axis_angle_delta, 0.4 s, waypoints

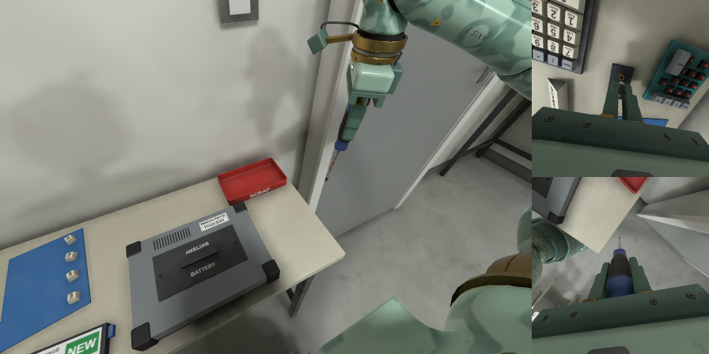R 403 -330 274, 1 0 -100, 78 -63 0, 29. L 478 494 50, 2 -1 -100, 100 0 2, 8. Base. Camera 165 -36 505, 61 -31 -73, -45 -89 0

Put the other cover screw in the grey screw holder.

right position: 0.0 0.0 0.0; gripper: 0.0
left position: 0.0 0.2 -1.5; rotation: 0.45 -0.89 -0.09 0.1; gripper: 0.0
base: 0.0 0.0 0.0
